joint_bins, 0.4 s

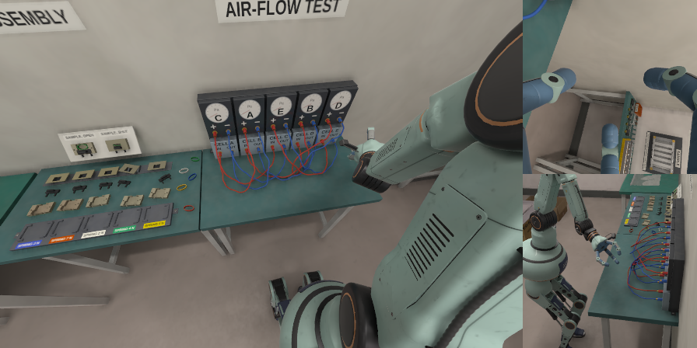R joints 25 10 141 16 -47 36, 434 -271 241, 73 -58 -37, -15 -66 74, 70, tips 0 -43 145, 37 21 145, -37 22 145. Torso joints 255. Base. Head -10 54. Camera 46 197 693, 58 -10 -81, -17 -98 0

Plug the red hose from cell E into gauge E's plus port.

done
